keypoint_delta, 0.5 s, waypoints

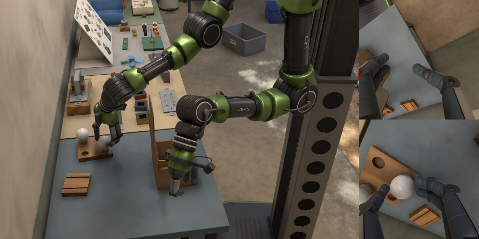R -246 848 1074, 2 100 -8, 81 -6 -58, 49, tips 0 -65 146, 12 1 142, -12 1 142. L -3 756 740, -4 100 0, -43 -2 -90, 42, tips 0 -3 138, 12 -62 147, -12 -62 147. Base. Camera 1734, 0 57 82, 100 1 0

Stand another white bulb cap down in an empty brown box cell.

R501501500509500493488502508t500507500i500494496m500493496 L500499500502500504498500496t500500500i500500500m500500500 B500501500
